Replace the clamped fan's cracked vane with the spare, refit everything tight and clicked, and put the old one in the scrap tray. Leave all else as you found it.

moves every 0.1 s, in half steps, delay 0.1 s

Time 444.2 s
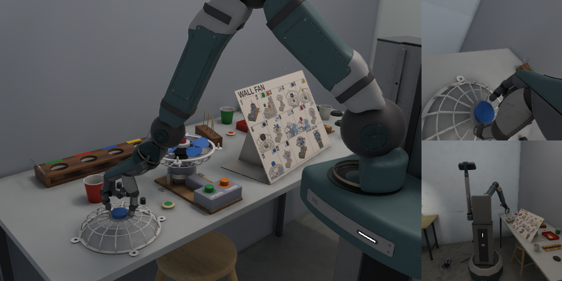C521 R448630468496600493408499539032t515514624i515579625m506544574e521502452

R499500497516474494500
R499500497510486498500
R501500498503496499500
hold
R500500500500500500500
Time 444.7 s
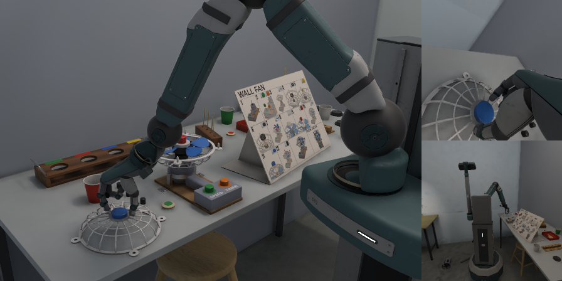C521 R448630468499600500404499528032t515514624i515579625m506544574e521502451

Rt500505500i500495500
R500502500
R501504498t500505500i500495500
R501504498t500504500i500495500
Rt500504500i500495500
R500502500i500495500
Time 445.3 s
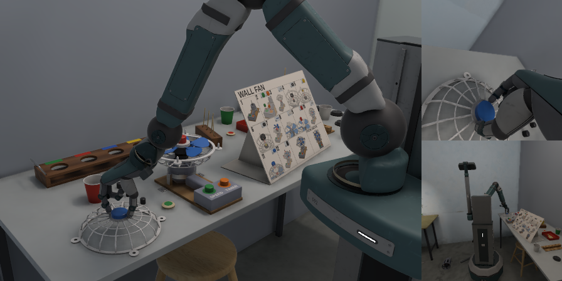C521 R448630468499600500404499528024t515520624i515573626m506544574e520502451

Rt499500500i500499500
Rt500508499i501491498m500500499
Rt501518496i502481495m500500497
Rt502526493i503474492
Rm500500497
Rt503526493i504474492m500500497
Rm500500497
